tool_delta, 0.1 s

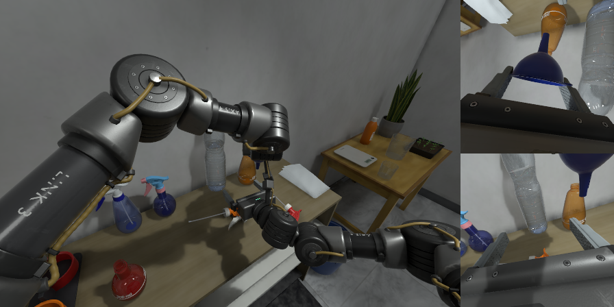R 39 476 494, -41 20 89, 91 0 42, 110. L 101 371 576, 7 58 81, -100 0 9, 83. Camera 629, 0 56 83, 100 0 0

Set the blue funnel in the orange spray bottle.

R490452535500500500500 L500499500500500500498
